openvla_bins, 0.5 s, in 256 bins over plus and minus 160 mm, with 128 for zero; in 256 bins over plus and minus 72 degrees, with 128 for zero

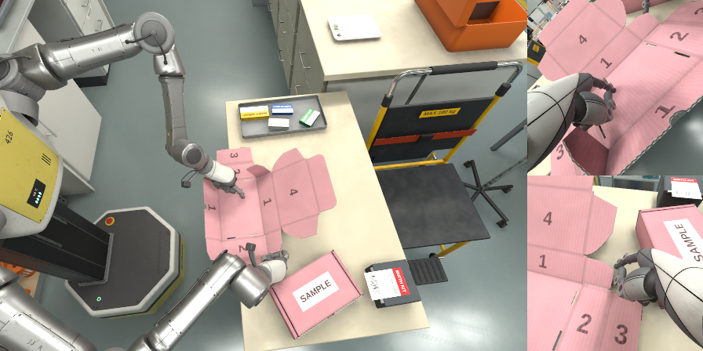R 1 258 910, -35 -1 94, 93 10 35, 0, tips 27 85 102, 31 119 131, 6 43 70, -10 40 64. L -144 57 1054, -9 48 87, -99 -11 -4, 0, tips 27 -86 102, 31 -120 131, 6 -44 71, -11 -41 63. Base. Camera 1728, 0 -48 -88

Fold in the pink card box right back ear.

97 114 125 134 130 120 0 128 128 128 128 128 128 128 128 128 128 128 128 128 128 128 128 128 128 0 128 128 128 128 129 128 128 128 128 128 128 128 128 128 128
